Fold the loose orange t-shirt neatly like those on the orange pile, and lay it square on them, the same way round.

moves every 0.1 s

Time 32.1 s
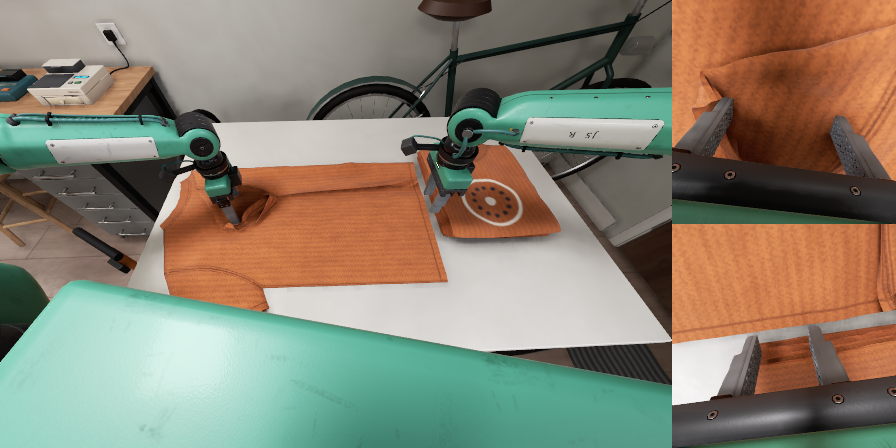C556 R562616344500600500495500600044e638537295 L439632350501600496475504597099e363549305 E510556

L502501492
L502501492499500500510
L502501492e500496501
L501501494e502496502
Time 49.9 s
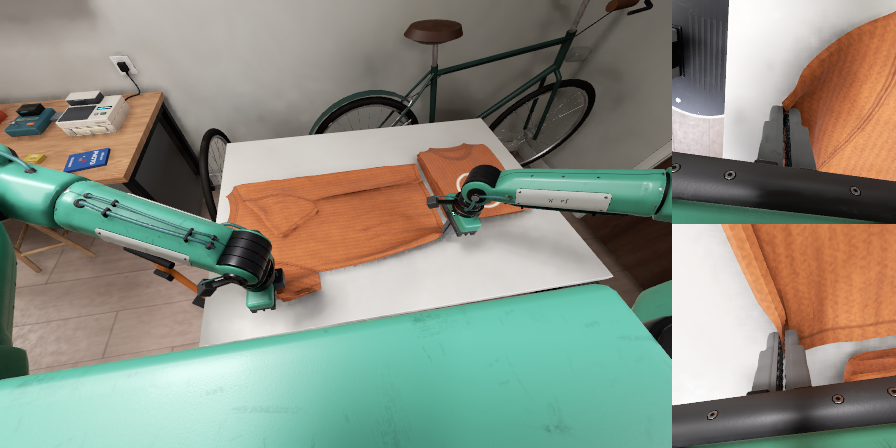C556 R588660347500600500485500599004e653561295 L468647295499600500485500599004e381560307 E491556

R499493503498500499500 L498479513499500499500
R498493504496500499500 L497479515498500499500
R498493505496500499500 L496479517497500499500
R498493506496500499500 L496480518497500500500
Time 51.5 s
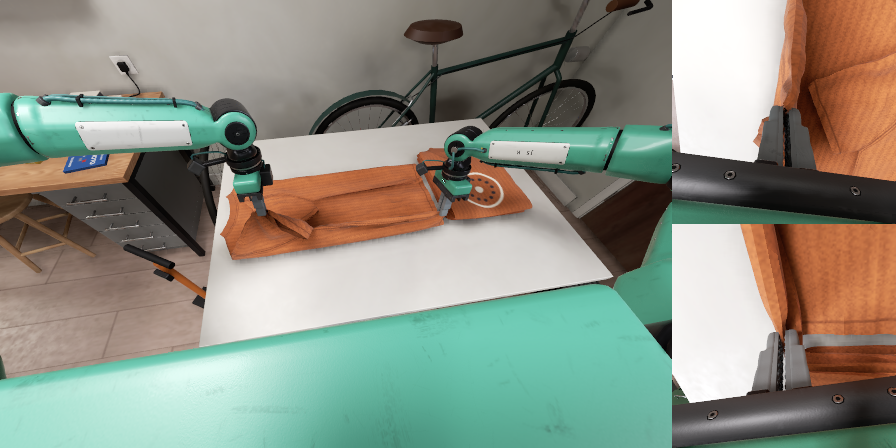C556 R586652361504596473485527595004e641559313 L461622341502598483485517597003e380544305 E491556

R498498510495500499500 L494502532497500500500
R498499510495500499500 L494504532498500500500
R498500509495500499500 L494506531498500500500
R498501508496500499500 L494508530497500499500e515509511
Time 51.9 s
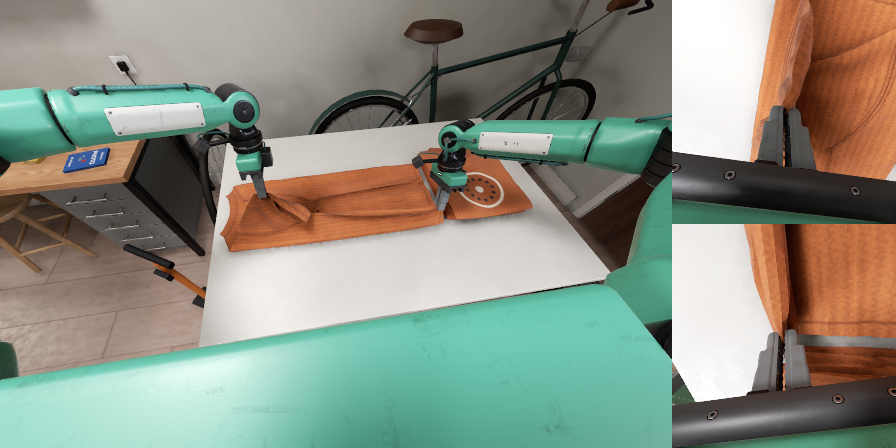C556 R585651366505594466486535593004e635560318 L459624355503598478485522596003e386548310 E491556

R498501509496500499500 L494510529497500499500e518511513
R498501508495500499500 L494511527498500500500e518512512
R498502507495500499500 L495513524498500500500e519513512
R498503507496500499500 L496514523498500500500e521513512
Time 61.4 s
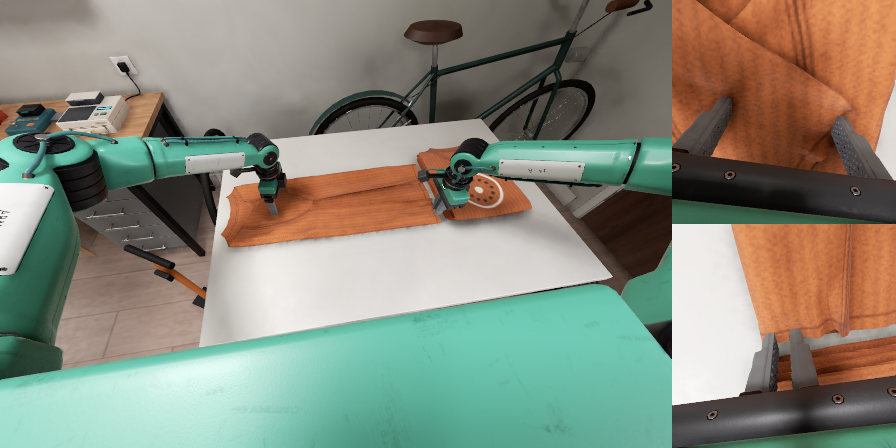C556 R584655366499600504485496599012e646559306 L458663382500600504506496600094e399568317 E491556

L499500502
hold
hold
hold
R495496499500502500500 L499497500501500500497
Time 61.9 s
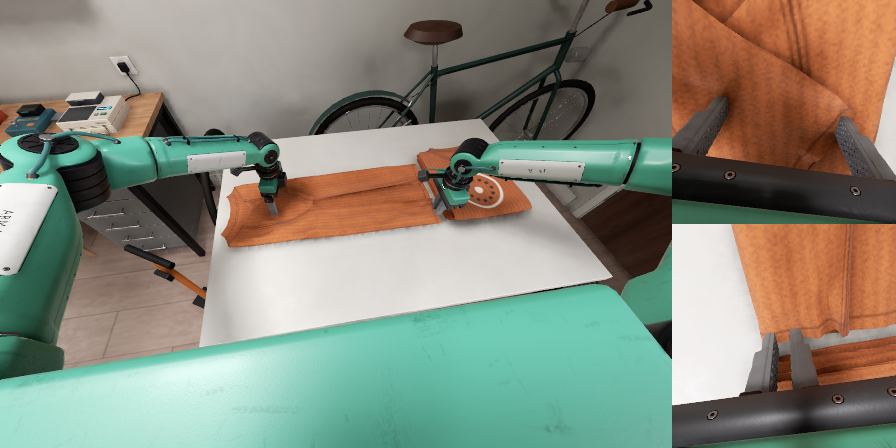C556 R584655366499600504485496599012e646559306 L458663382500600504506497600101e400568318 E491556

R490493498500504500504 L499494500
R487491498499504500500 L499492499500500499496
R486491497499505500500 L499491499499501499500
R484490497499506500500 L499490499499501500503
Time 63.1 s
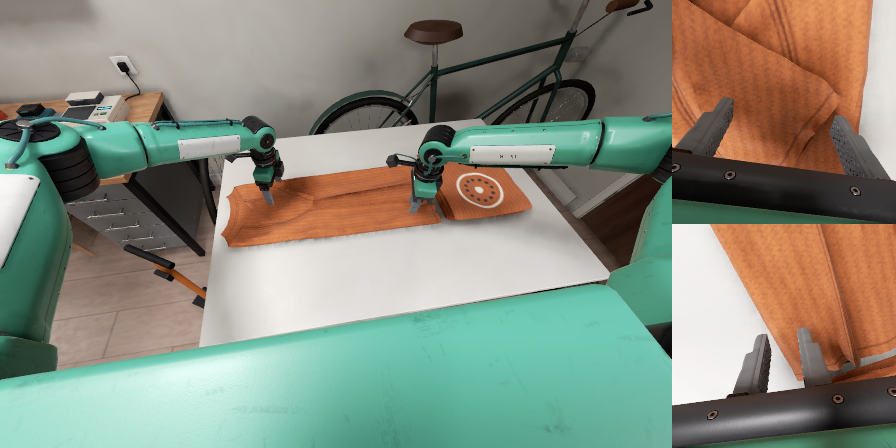C556 R561646363500600500514500599026e635557318 L457653383500600500514500599091e399563318 E491556

R466497494500512500504e477499521 L495493502500510500496e501500501
R462497494500513500500e474501521 L494493502500512500500e500500500
R461498493500513500503e473502523 L492494502500512500496e498500499
R458497493500513500500 L490493503500512500500e498500499
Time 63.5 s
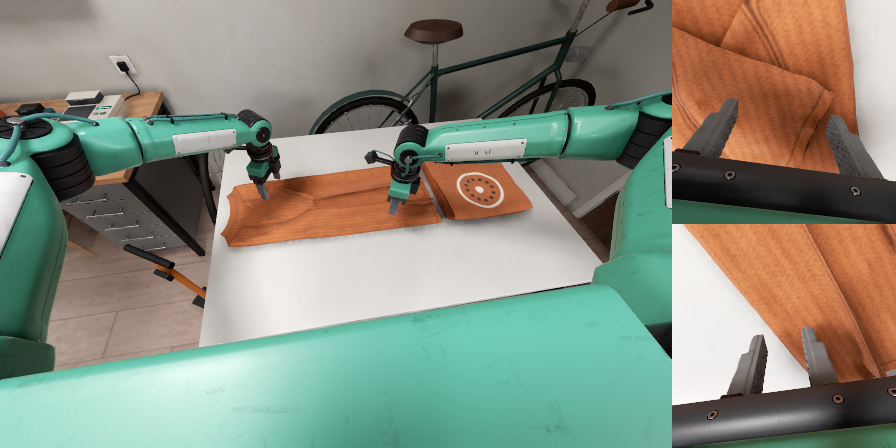C556 R545645361500600500532500595033e625556327 L455650385500600500531500595083e398561317 E491556

R456497492500514500500 L489494503500512500496e498501499
R454497492500514500500 L487494503500513500500e497499498
R453498492500514500505 L486494504500513500496
R450498491501514500500 L486494504500513500500
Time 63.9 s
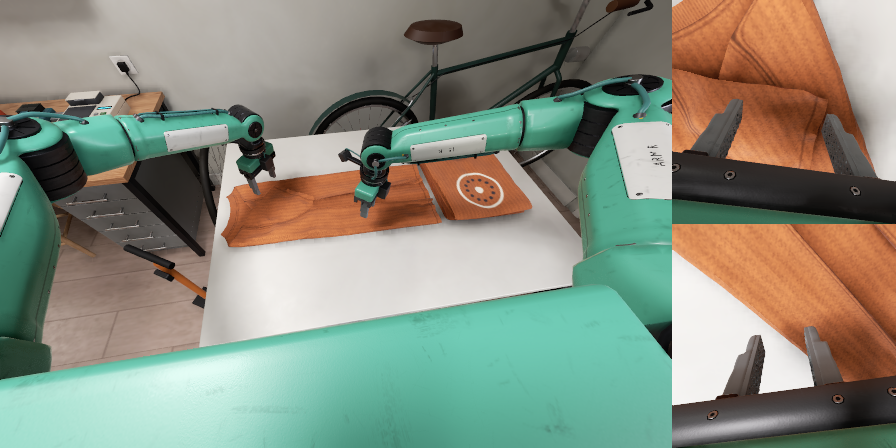C556 R525645358500600500552500586038e610557336 L450648387499600500549500587075e396561316 E491556

R450498491501514500500 L486495503500513500496
R449498491500515500500 L485495504500513500500
R449499491500515500504 L484495504500513500496
R449498491500514500500 L483496504500513500500
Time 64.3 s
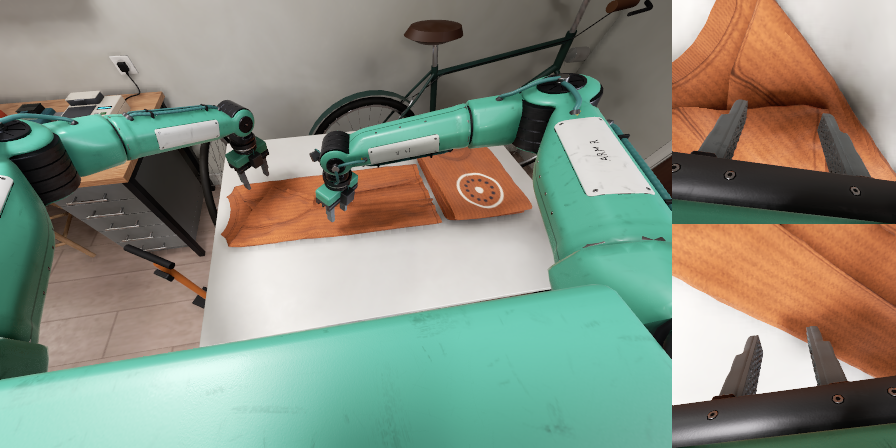C556 R503644354500600500569500572042e591560343 L444646389500600500565500576067e394561315 E491556

R450498491501514500503e451504509 L484496504500513500496
R451498491501514500500e454504506 L485496503500513500500
R453498492500514500500e455505504 L486496503500513500496
R455499492500514501500 L487497503500513500500e500501500
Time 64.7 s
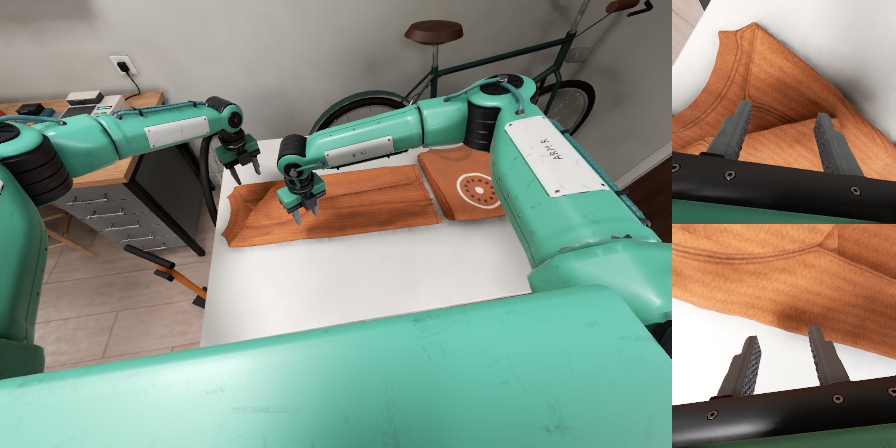C556 R482643351501600500583500556045e570561346 L437644391500600500579500562059e392561313 E491556

R457499492501514501504 L487498503500512500497
R460498493501514500500 L489496503501511500500
R462500492500513500500 L490500501500511500500
R464499494500510501500 L491500501500510500500
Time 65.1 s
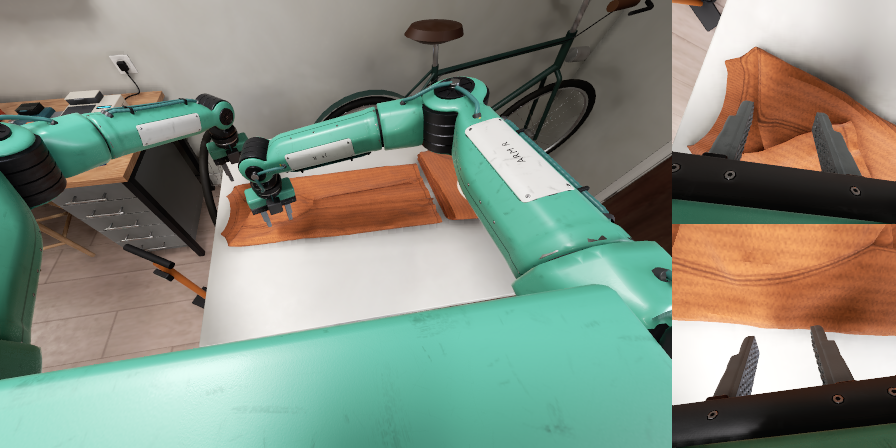C556 R463643348501600500593500537049e553563345 L432644393500600500589500546056e391561313 E491556

R468500495501508501500 L491501501500508500500
R471501495501506500500 L491502501500507500500
R473502495500505500500 L492502500500507500497
R474504495500504500500 L493502500500507500500
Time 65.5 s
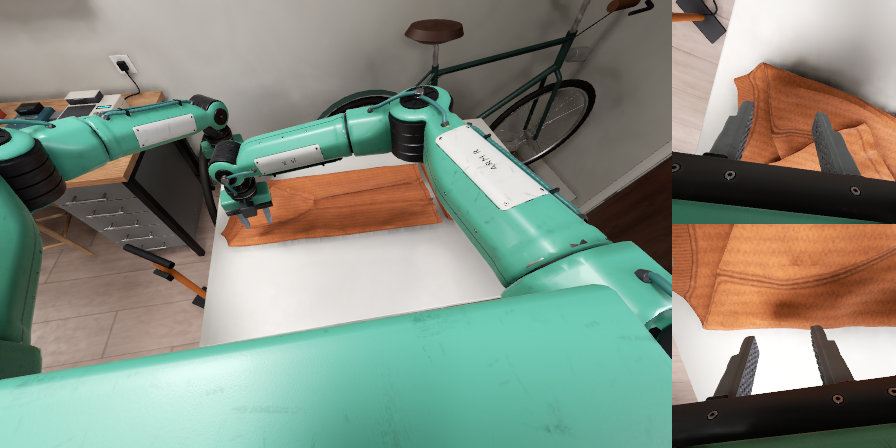C556 R450644346501600500596499527049e540565342 L427646394500600500593500536053e390562312 E491556

R476505495501504501500 L493503501500507500500
R478505495501504501500 L493503501500506501500
R479505496500503500500 L494503500500506501500
R481505496500503500500 L495504499500506500500
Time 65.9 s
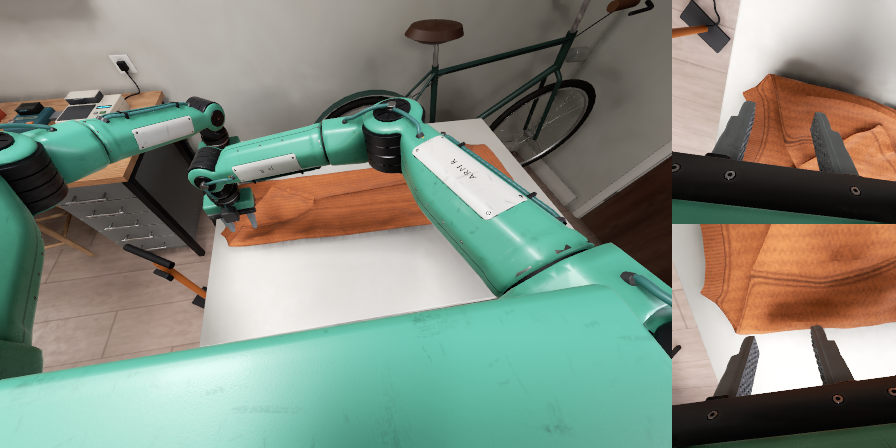C556 R439647344501600500598499522049e529568338 L424647395500600500596500526053e389564311 E491556

R482505496500503501500 L494504499500505500497
R484505497501503501500 L495503500500505500497
R485505497501503500500 L496503500501505500500
R487504497500503500500 L497503500501504500500e503502502
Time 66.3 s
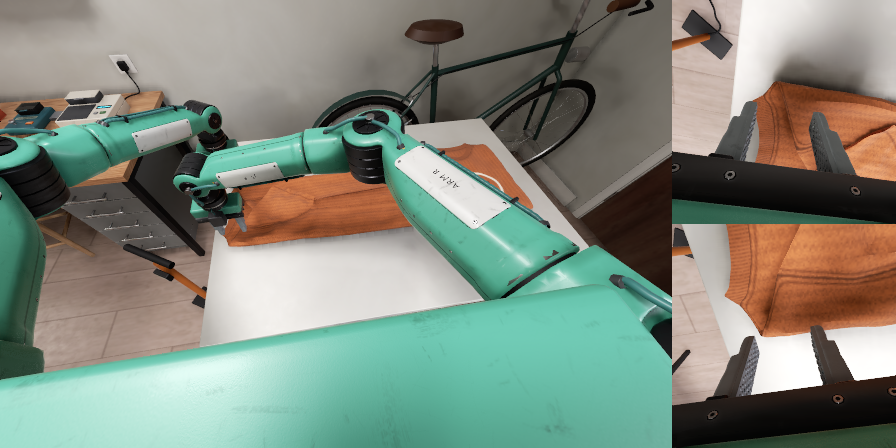C556 R432649343501600500599499517049e521571334 L421650395500600500598500519050e389565311 E491556

R489503497 L497502499500504500500
R494501498 L499500499
hold
hold
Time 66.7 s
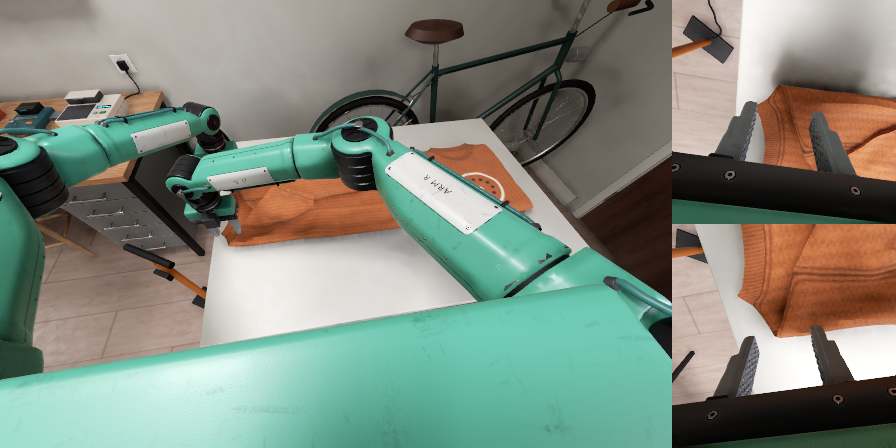C556 R428650343501600500599500516049e518572332 L421650395500600500599500515050e389565311 E491556

hold
R501499499
R502500499
L502499499
R502500500
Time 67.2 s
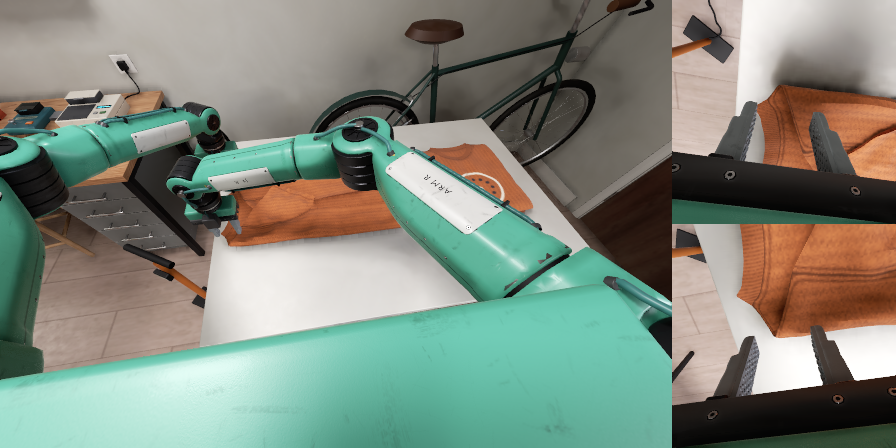C556 R429651343500600500599500516049e518572332 L421651395500600500599500515050e389565311 E491556

R502499500 L502498499
hold
hold
R501503499501501499500 L501504498500500499500
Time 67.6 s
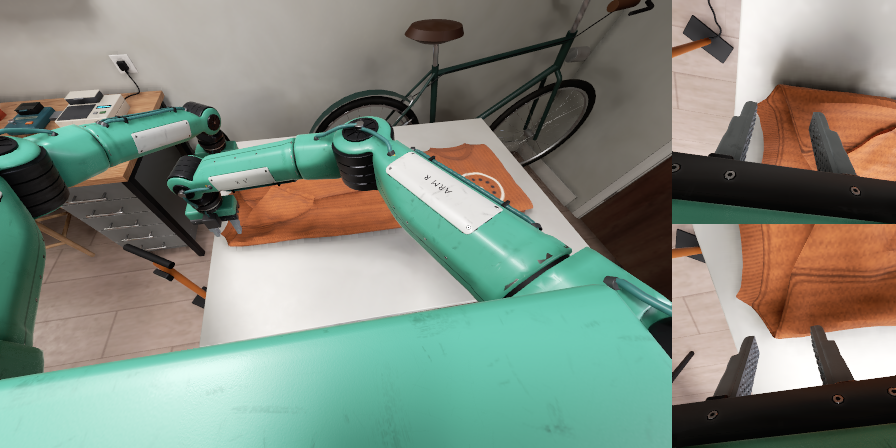C556 R429651343501600500599500516049e519572332 L421650395500600500599500515050e389565311 E491556

R500508498501501498500 L502509498501500498500
R499512497501500497500 L501512497501500497500
R500513498501500496500 L501513497501500496500
R501513499501500496500 L501513497501500496500
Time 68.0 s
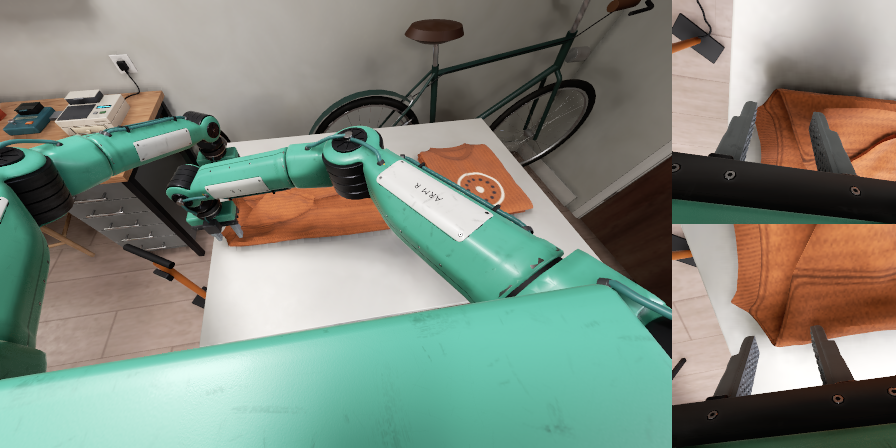C556 R428657342506600501599494515049e515574330 L421656394505600501599494515050e388569310 E491556

R501513499500500496500 L502512498501500496500
R501512499 L502512498
R501510498 L501510499
R502508500501500500500 L501508499
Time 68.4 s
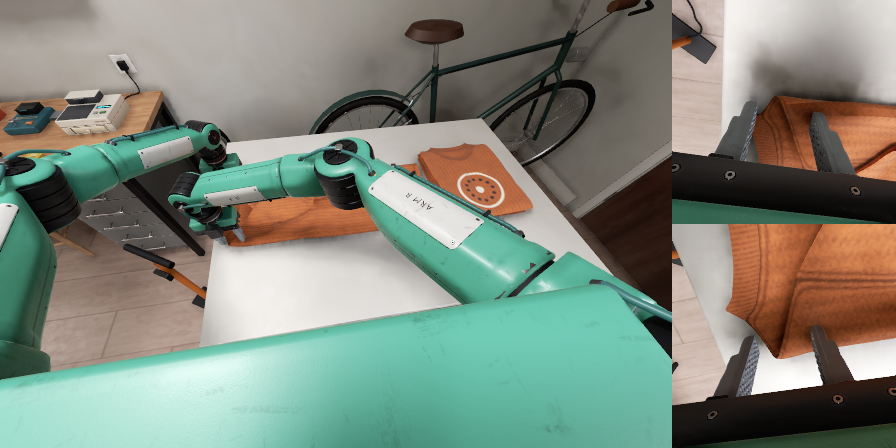C556 R428662342509600501598491515049e512578327 L421662394508600501598492515050e388573310 E491556

R502506499 L501506499500500500500
R501504499 L501504499
R501503499 L501502499
L501501499
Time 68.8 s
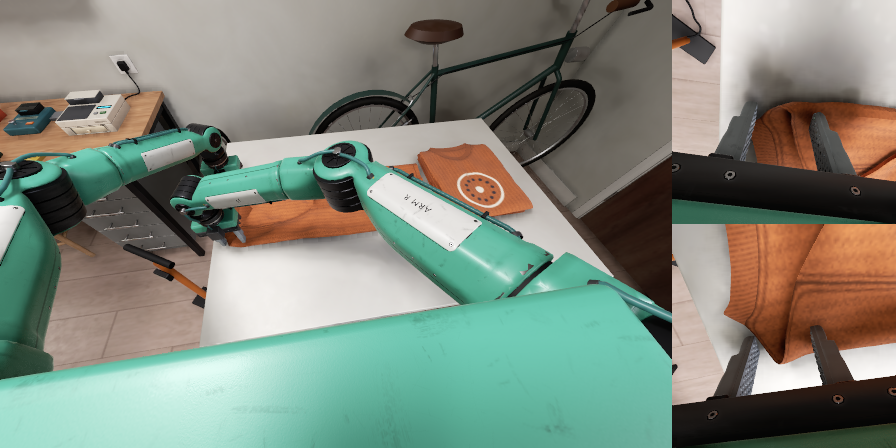C556 R428663343509600502598491515049e511579326 L421663394509600501598491515050e389574310 E491556

hold
hold
R503502499500500500497 L502500499500500500496
R504502500500500500490 L504500500500500500490e506500504
R505502500499500500490 L505500500
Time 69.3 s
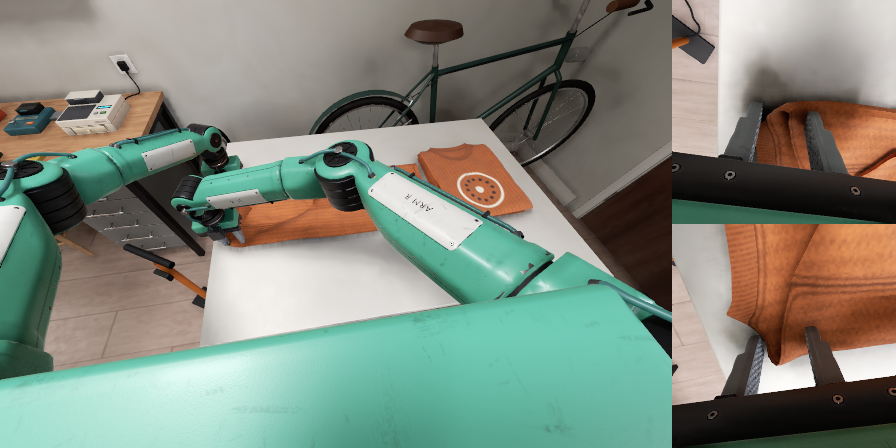C556 R429664343508600502599491515039e512579327 L422664394509600501598491515040e389574310 E491556

R506502500499500500494 L505500500500500501493
R506502500 L504500499
R505502500500500500493 L504500499500500500494
R505502500 L504500500
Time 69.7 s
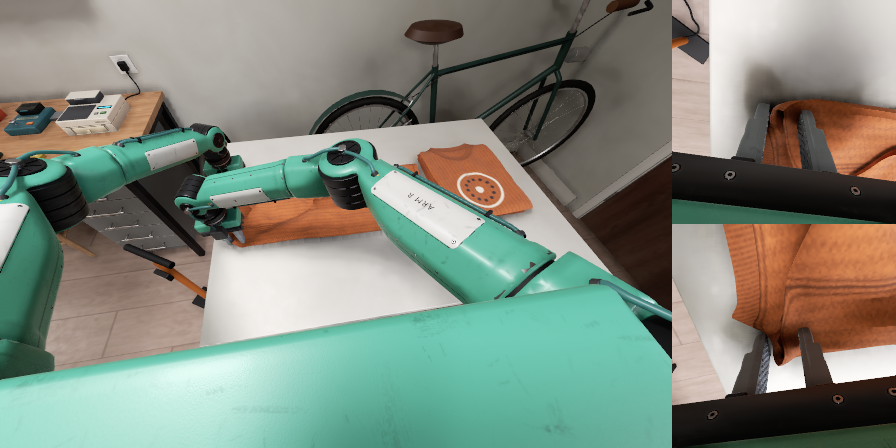C556 R430664343509600501599491515026e513579328 L423664395509600502598491515027e390574311 E491556

R505502500500500500494 L504500500500500500493
R505502500 L504500499
R505502500500500500493 L504500499500500501494
R506502500 L504500500
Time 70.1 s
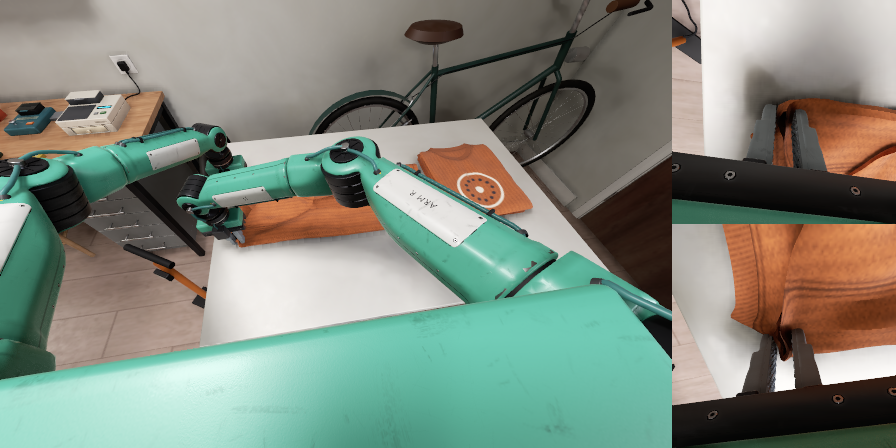C556 R432664343509600501598491515014e514579329 L425664395509600502598491515015e391574311 E491556

R506502500500500500494 L504501500500500500494
R505502500 L504501499
R504502499 L504501499
R504502499
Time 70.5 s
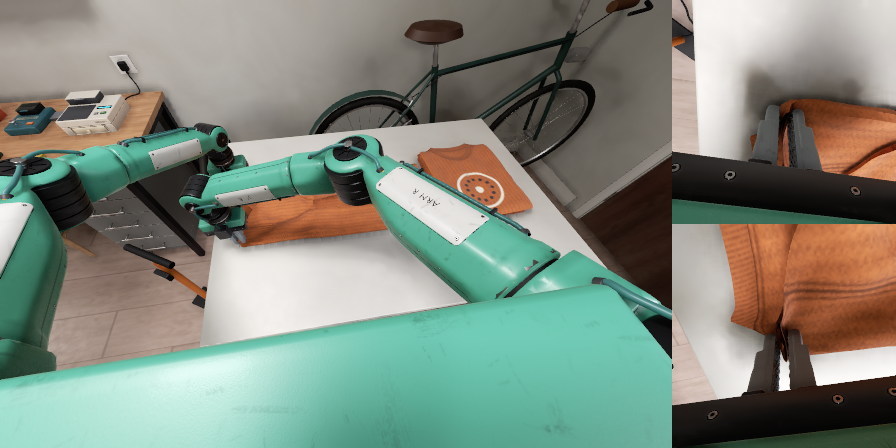C556 R433663343509600501598491515009e516578330 L426664395509600502598491515010e391574312 E491556

hold
R502502500500500500495 L502500499500500501495
R502502500500500500495 L502501499500500500495
L501501499
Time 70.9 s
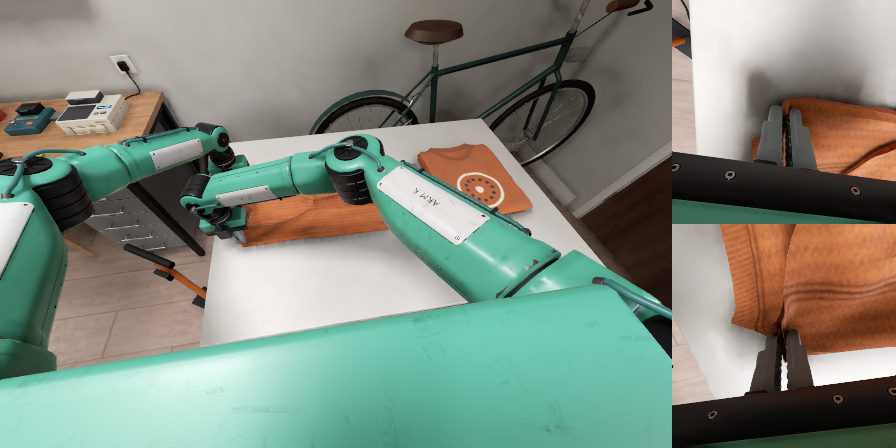C556 R433663343509600501598491515006e516578330 L426663395509600502598491515005e391574312 E491556

hold
hold
L501501499499500501490
hold
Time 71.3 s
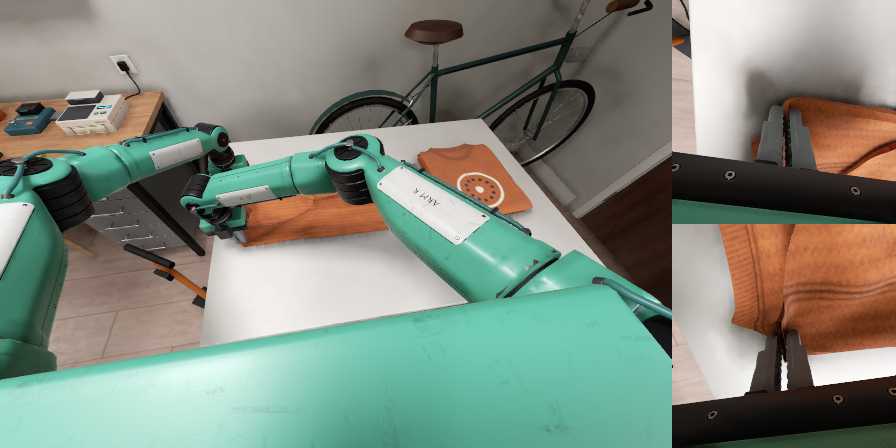C556 R433663343509600501598491515006e516578330 L427663395509600501598491515004e392574312 E491556

hold
R501502499
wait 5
R499501499 L498499499
R497499498 L496498499
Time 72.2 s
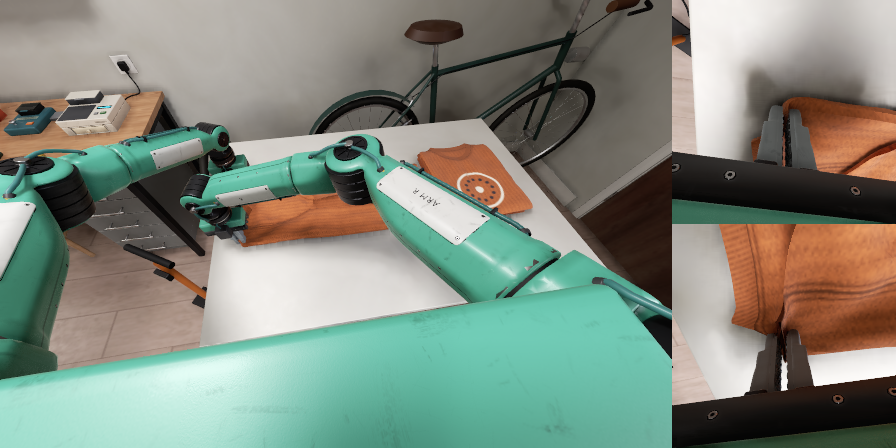C556 R433663343509600501598491515006e515578330 L426663395508600501598491515004e392574312 E491556

R495497498 L495496498
R494495497 L494493498
R495492497 L494491498
R495490498 L495490498
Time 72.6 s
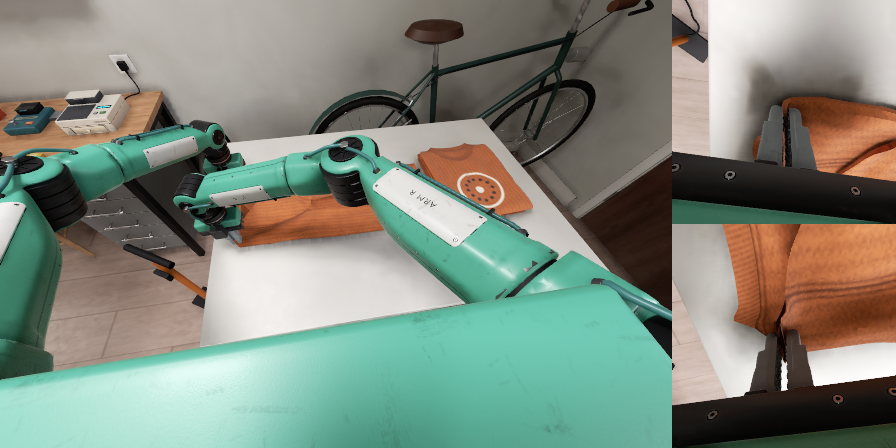C556 R431662342509600501598491515006e514578328 L424661394508600501598492515004e390573310 E491556

R497488498500500501500 L497488499
R498486498 L499486499
R499485499500500502500 L500485499500500501500e501491502
R499484498 L500483500500500502500
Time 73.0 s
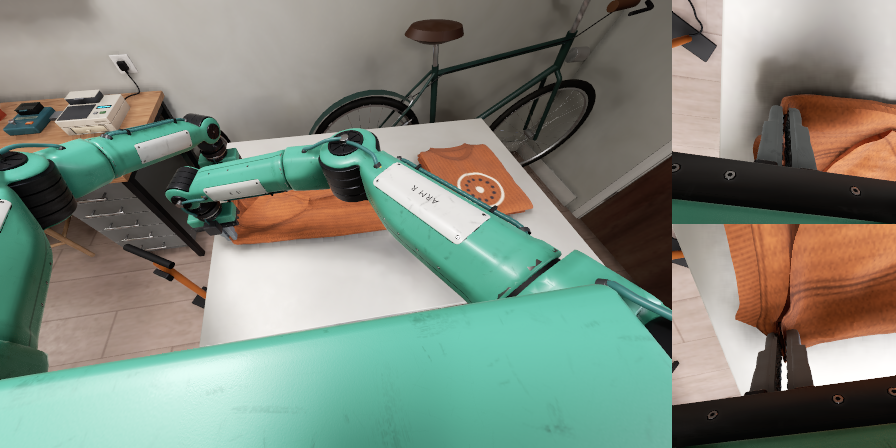C556 R429656342508600501599492515006e514575329 L422656394508600501599492515004e388569310 E491556

R501482498500500502500 L500481500500500502500
R501481499500500502500 L500481499500500502500
R501481499499500502500 L499481499500500502500
R500482498 L500482499
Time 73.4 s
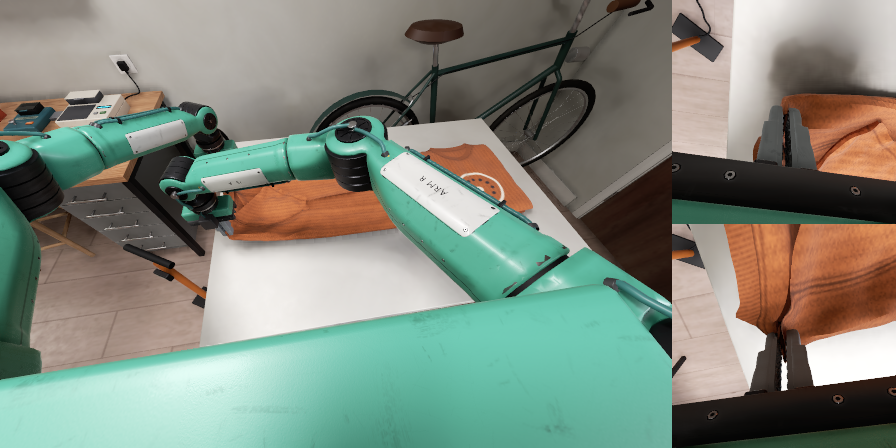C556 R429649342505600501599495515006e516570331 L422649395505600501599495515004e387565310 E491556

R500484498500500501500 L500483499500500501500
R501487498500500501500 L501486499
R502491499 L502492499500500501500
L502496499
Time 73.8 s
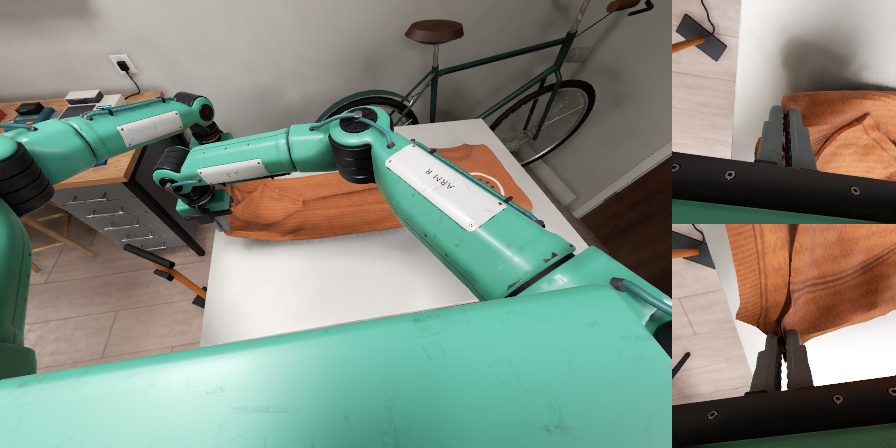C556 R429643342504600501599496515006e517567332 L422643395504600501599496515004e386562310 E491556

hold
hold
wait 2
L501499499
hold
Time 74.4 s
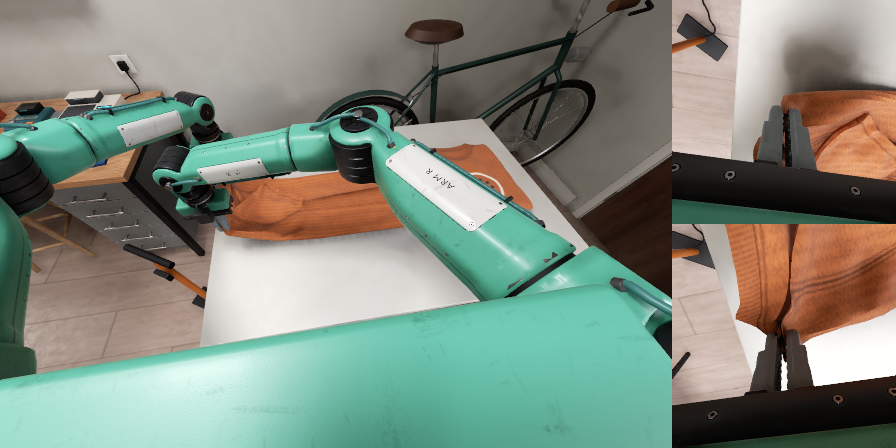C556 R429643342504600501599496515006e517567332 L422643395504600501599496515004e386562309 E491556

R504497499500500501500 L503497499
R508493500 L508493500
R513490501500500501500 L514489501500501501500e510493507
R516488501 L516487502e512494509
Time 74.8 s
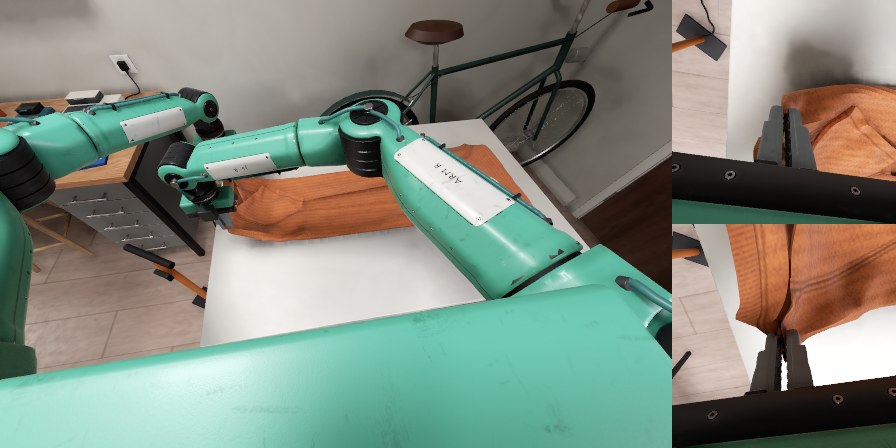C556 R432641342503600501599497515006e521566334 L426641395503600501599497515004e388561310 E491556

R518487501499500501500 L517486502500500502500e512495508
R519486502499500501500 L518486502e513495509
R519485502 L519484502500500501500
R520484501500500501500 L520483502500500501500
